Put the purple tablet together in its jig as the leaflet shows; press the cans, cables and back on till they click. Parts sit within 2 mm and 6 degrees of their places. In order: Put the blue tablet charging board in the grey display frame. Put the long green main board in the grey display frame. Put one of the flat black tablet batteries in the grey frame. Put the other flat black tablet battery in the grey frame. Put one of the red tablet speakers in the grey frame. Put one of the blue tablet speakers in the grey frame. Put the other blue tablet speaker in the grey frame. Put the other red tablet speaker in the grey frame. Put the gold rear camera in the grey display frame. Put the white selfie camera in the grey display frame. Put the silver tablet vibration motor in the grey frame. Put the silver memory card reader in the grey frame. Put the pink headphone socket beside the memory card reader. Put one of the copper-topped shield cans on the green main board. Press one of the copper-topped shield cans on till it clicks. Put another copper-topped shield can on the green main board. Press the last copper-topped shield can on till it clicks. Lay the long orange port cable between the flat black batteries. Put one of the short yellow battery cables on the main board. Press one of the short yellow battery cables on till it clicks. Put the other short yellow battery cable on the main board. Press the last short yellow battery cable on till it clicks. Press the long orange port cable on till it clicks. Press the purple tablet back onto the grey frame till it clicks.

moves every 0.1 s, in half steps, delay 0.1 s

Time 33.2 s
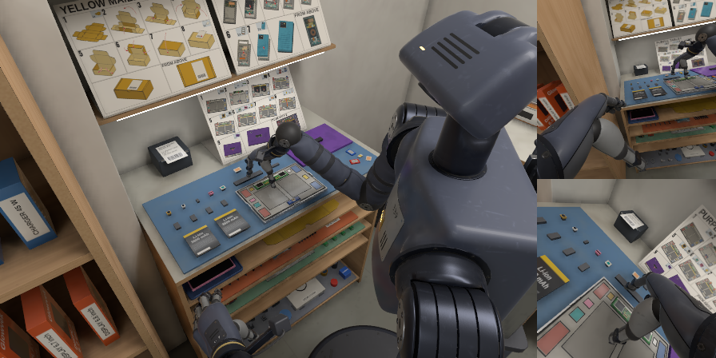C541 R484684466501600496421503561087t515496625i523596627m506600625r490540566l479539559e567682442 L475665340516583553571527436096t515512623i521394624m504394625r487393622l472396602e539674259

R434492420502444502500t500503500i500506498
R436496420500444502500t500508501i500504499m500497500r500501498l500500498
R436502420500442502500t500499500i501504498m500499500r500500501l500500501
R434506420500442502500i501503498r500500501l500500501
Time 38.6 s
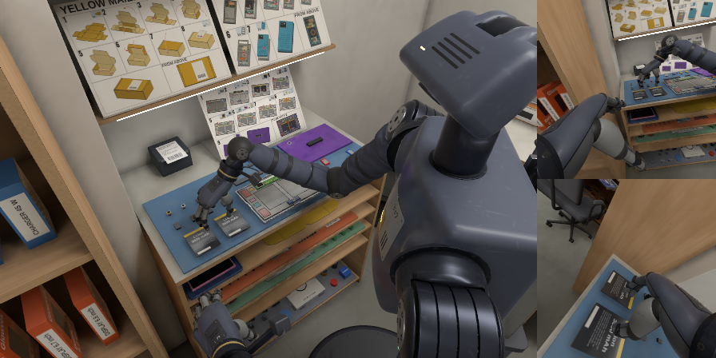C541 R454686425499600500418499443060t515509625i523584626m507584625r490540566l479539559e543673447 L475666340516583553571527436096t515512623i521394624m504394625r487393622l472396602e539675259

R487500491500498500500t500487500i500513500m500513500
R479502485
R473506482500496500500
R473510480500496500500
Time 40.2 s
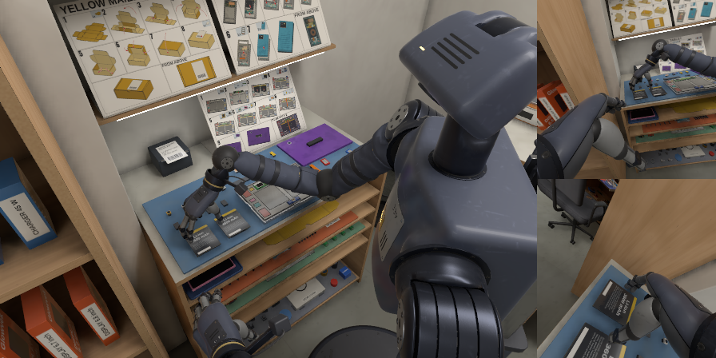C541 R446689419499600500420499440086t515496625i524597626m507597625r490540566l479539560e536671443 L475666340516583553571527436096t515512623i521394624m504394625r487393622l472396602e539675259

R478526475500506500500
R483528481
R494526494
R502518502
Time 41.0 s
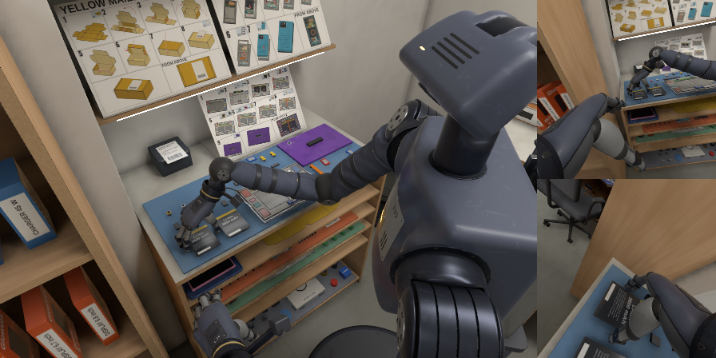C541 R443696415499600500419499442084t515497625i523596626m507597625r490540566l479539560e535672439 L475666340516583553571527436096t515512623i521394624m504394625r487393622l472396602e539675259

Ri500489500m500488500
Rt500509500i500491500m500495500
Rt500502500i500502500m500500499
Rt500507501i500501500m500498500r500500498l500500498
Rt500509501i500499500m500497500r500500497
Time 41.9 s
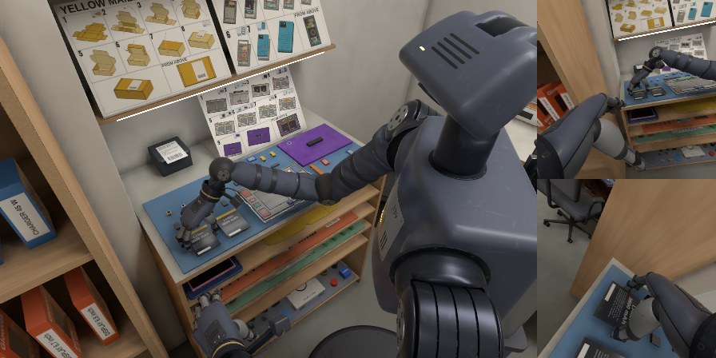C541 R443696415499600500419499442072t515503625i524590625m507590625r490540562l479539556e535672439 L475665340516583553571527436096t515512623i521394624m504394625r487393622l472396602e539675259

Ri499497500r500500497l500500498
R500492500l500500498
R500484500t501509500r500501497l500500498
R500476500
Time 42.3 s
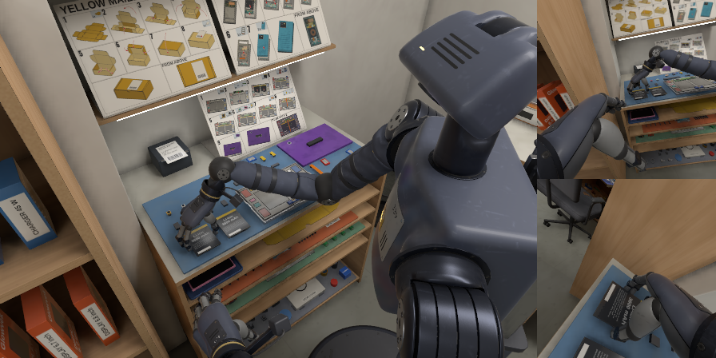C541 R443695415499600500419499442072t515502625i523590625m507589625r490540559l479540554e535672439 L475665340516583553571527436096t515512623i521394624m504394625r487393622l472396602e539675259

R504472504r500501498l500501498
R521470519
R543474535
R561478548t499508500r500501499l500501499
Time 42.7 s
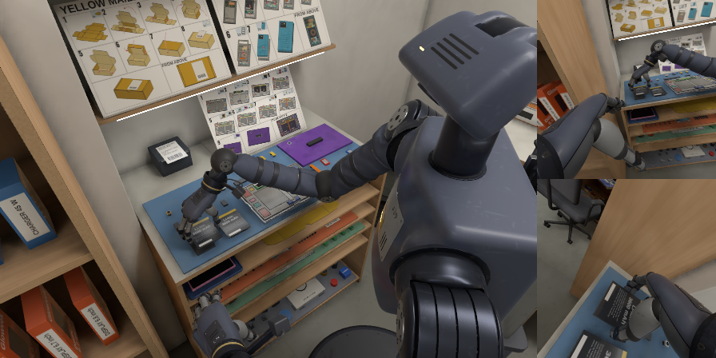C541 R446689418499600500419499442072t516503625i523590625m507589625r490541557l479541551e535671442 L475666340516583553571527436096t515512623i521394624m504394625r487393622l472396602e539675259

R570482555
R572486559e560508534
R572490559
R572496559
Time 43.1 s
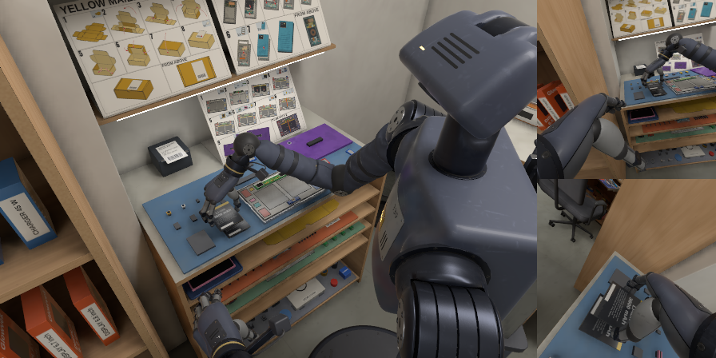C541 R463685432499600500418499442072t515502624i523590625m507589625r490542556l478542551e551673452 L475665340516583553571527436096t515512623i521394624m504394625r487393622l472396602e539674259

R572500559
R572504559
R572508559
R572514559500502498500e575498515
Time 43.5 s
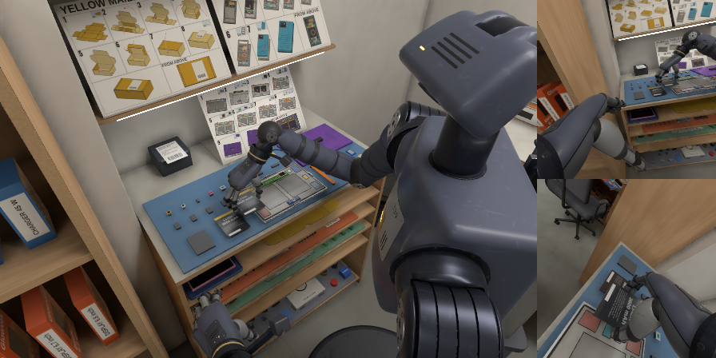C541 R479686445499600500418499442072t515502624i523590625m507589625r490542556l478542551e567673459 L475665340516583553571527436096t515512623i521394624m504394625r487393622l472396602e539674259

R570516557
R559516548
R545512537
R528508522
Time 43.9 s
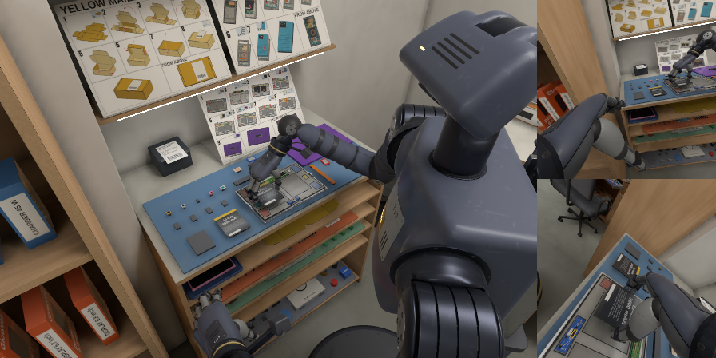C541 R491689455499600499418499443072t515502624i523590625m507589625r490542556l478542551e579672460 L475665340516583553571527436096t515512623i521394624m504394625r487393622l472396602e539675259

R513504511
R504500504
R502500500
hold
hold
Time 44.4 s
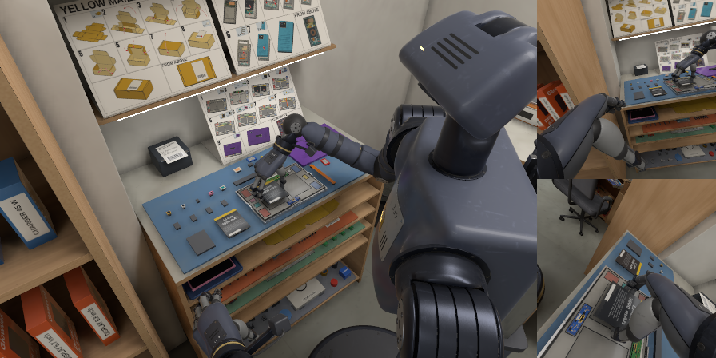C541 R493690458500600499418499443072t515502624i523590625m507589625r490542556l478542551e583671461 L475665340516583553571527436096t515512623i521394624m504394625r487393622l472396602e539675259

R500500500
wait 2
R500508500
R498514500500498500500
R498512498
R498506500
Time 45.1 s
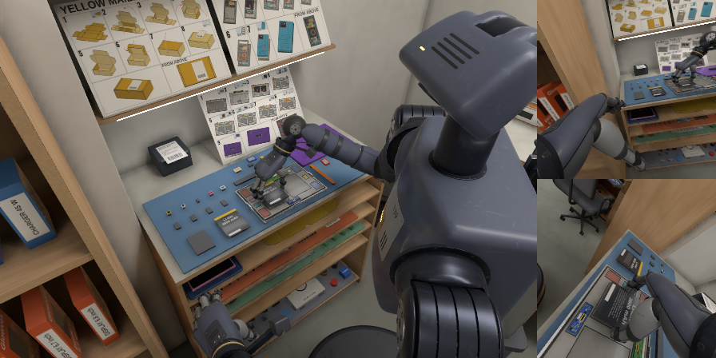C541 R493692458500600500418500442072t515502624i523590625m507589625r490542556l478542551e583672460 L475665340516583553571527436096t515512623i521394624m504394625r487393622l472396602e539675259

R500504500
Rt500506500i501498500m499497500r500501500
Rt500502500i500499500m500499500
Rt500499500i500501500m500501500r500499500
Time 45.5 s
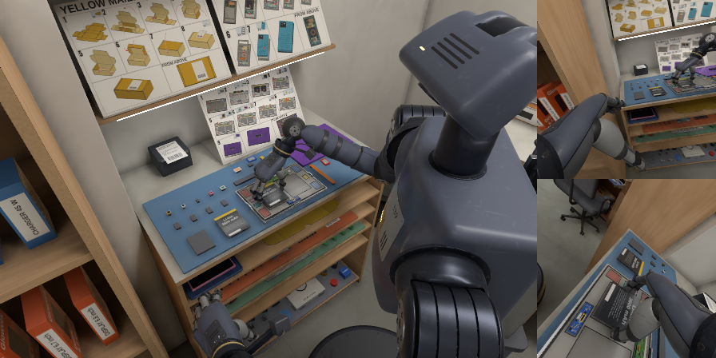C541 R493692458500600499418499442072t515502624i523590625m506589625r490542556l478542551e583672460 L475665340516583553571527436096t515512623i521394624m504394625r487393622l472396602e539675259

Rt500498500i500502500m501502500r500499500
Rt500497500i500504500m500503500
Rm500503500
Rt500499500i500503500m500503500r500499502l500499502
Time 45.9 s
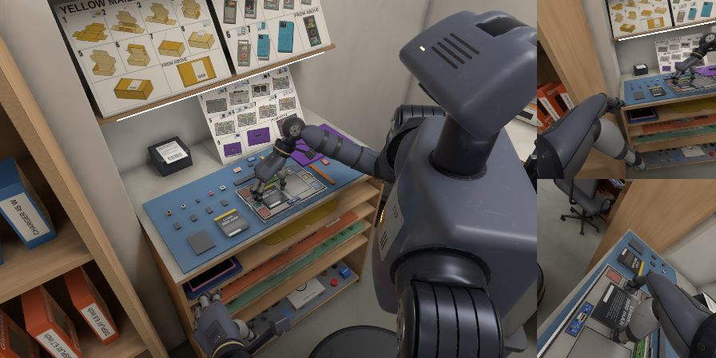C541 R493693458500600499418499442077t515500624i523592625m507592625r490542556l478542551e583672460 L475665340516583553571527436096t515512623i521394624m504394625r487393622l472396602e539675259

Rm500503500
Rm500504500
Rr500500501l500500501
Rr500500501
Rm500504500
hold
Rm500505500
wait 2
R500492500m499505500
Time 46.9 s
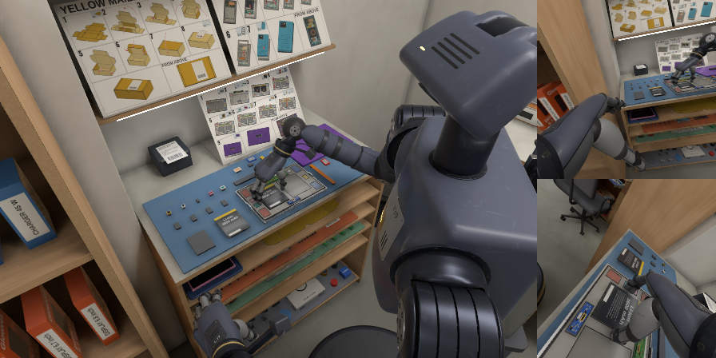C541 R493692458500600499418499442080t515499624i523595625m507593625r491541559l478541553e583672460 L475665340516583553571527436096t515512623i521394624m504394625r487393622l472396602e539675259

R496484496t500497500i500503500m499509500r500500501l501500501
R479478481m500503500r500500502l501498503
R459478465i500502500m500499500r500498503
R447482454r500498503l500498503e443510490
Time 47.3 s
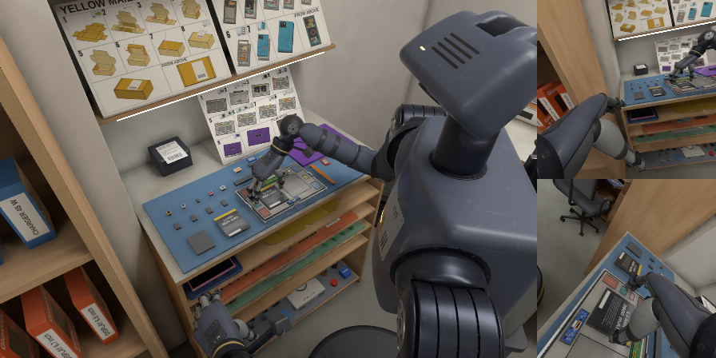C541 R489688454500600499418499442087t515496624i524598625m506599625r491540561l479539555e578672461 L475665340516583553571527436096t515512623i521394624m504394625r487393622l472396602e539675259

R444488450r500499503l500500502
R442492448
R442498450l501500502
R442504448500502502500r500500502
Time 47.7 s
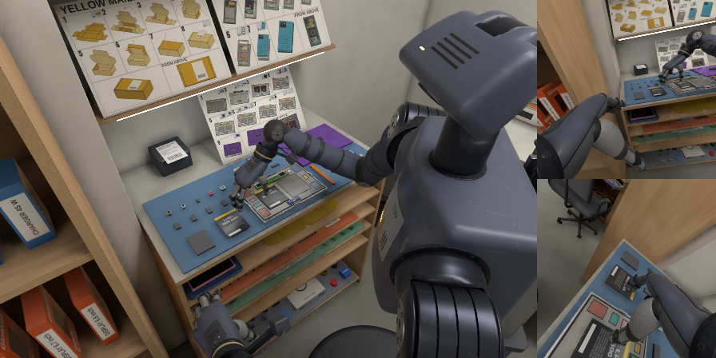C541 R478687444500600500418500442086t515496624i524598625m506598625r491539564l479539557e568673458 L475665340516583553571527436096t515512623i521394624m504394625r487393622l472396602e539674259

R444508450l500500502
R451510455r499501501
R459510465r499501501
R474506478
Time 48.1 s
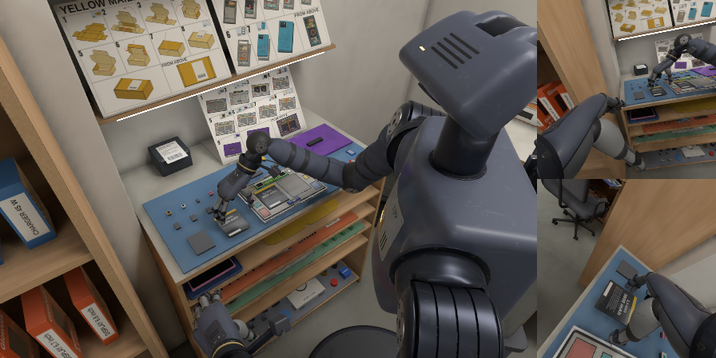C541 R466689433500600500418500443086t515496624i524598625m506598625r490540565l479539559e556674453 L475666340516583553571527436096t515512623i521394624m504394625r487393622l472396602e539674259

R487502489
R496502494
hold
R500500500
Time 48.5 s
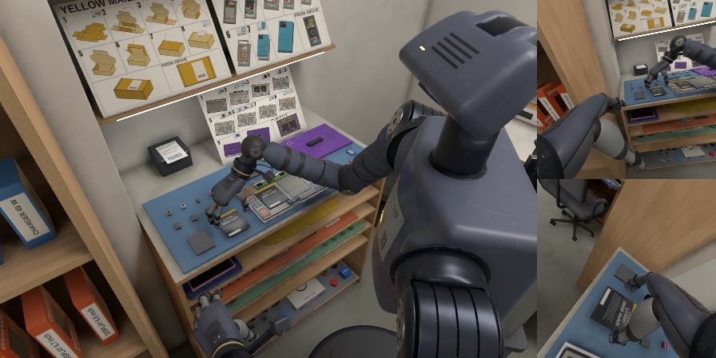C541 R464689431499600500418499443086t515496624i524598625m506598625r490540566l478539560e553674451 L475665340516583553571527436096t515512623i521394624m504394625r487393622l472396602e539674259

hold
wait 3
R500514502
R498526502
R498528502
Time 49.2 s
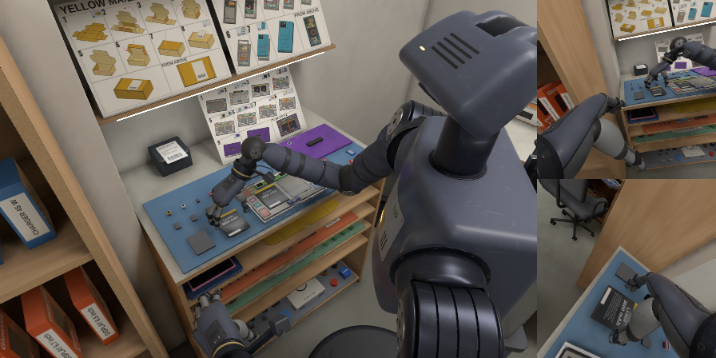C541 R463692431499600500418499443086t515496624i524598625m506598625r490540566l478539560e554675451 L475665340516583553571527436096t515512623i521394624m504394625r487393622l472396602e539674259

R498524502e505508490
R500518500
hold
hold
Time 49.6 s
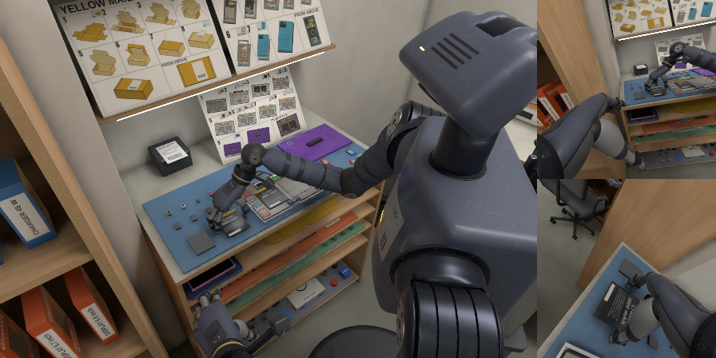C541 R463696431499600500418499443086t515496624i524598625m506598625r490540566l478539560e555676449 L475665340516583553571527436096t515512623i521394624m504394625r487393622l472396602e539675259

R500500500t500505500i500495500m500495500
Rt500513500i500487500m500487500
Rt500507500i500496500m500496500
Rt500505500i500498500m500498500r500500499l500500499
Rt500509501i500498501m500498500r500500497l501500497
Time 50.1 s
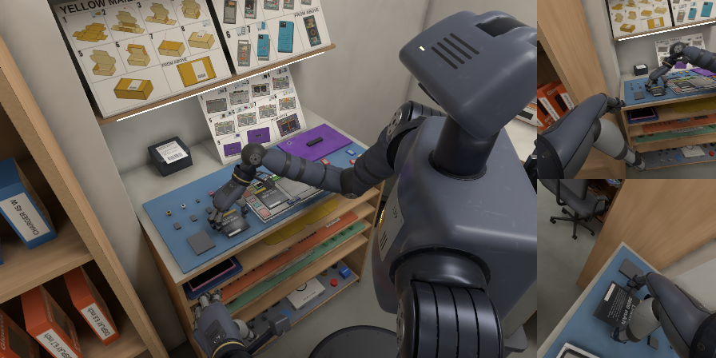C541 R463696431499600500418499443074t515502624i524591625m506591625r490540566l478539560e555676449 L475665340516583553571527436096t515512623i521394624m504394625r487393622l472396602e539675259

Rt500508501
Rt500509500i500494500m500494500r500500497l501501497
Rr500500497l501501497
hold
Rr500500497l500500498
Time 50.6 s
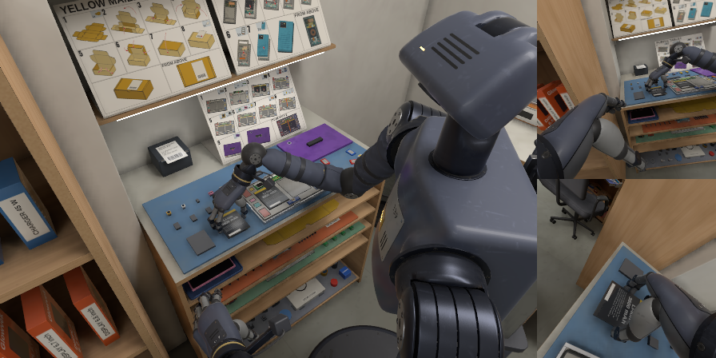C541 R463696431499600500418499443072t515503624i524590625m506590625r490540561l479540555e555676449 L475666340516583553571527436096t515512623i521394624m504394625r487393622l472396602e539675259

Rt501510501r500501497l500500498
R500498500
R500492500r500501498l500501498
R500484500
R500476500
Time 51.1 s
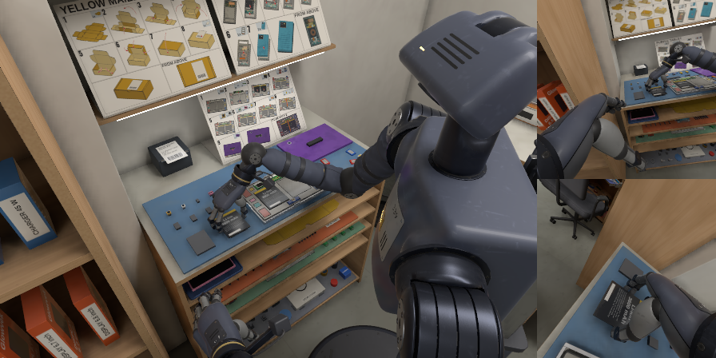C541 R463695431499600500418499443072t515503625i524590625m506590625r490541558l479540553e555676450 L475666340516583553571527436096t515512623i521394624m504394625r487393622l472396602e539675259

R504472504r500501499l500501499
R521472517
R542474533
R559478546r500501499
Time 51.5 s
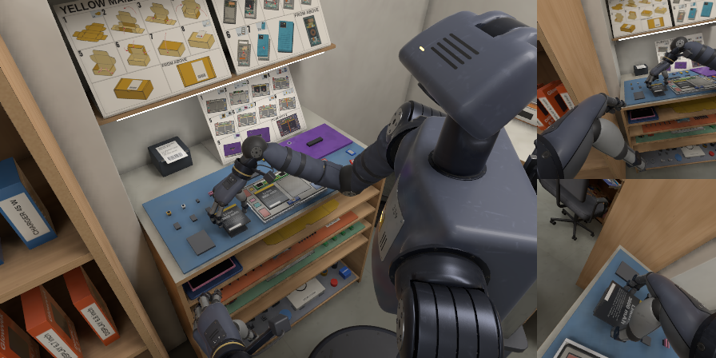C541 R465690433499600500418499443072t515503625i524590625m506590625r490541557l478542551e555675452 L475666340516583553571527436096t515512623i521394624m504394625r487393622l472396602e539675259

R568482553
R570488555e564492524
R570492555e564492520
R570496553e565490520
